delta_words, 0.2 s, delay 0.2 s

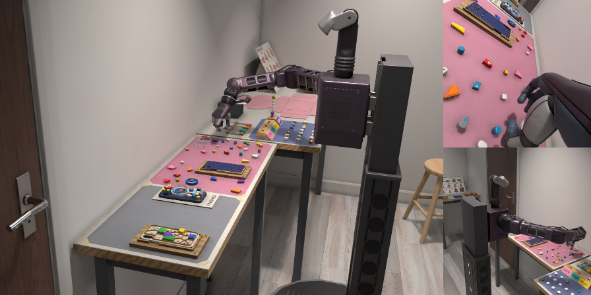R 21 621 1921, 0 100 0, -59 0 -81, 18, tips 14 18 90, 14 60 92, 6 36 62, -8 34 55, -18 33 50. Base. Camera 1500, 1 34 94, 100 -3 0

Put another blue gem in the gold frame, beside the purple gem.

R left 18 down 9 away 17 open 1t500500500i500500500m500500500r500500499l500500500 B500500500
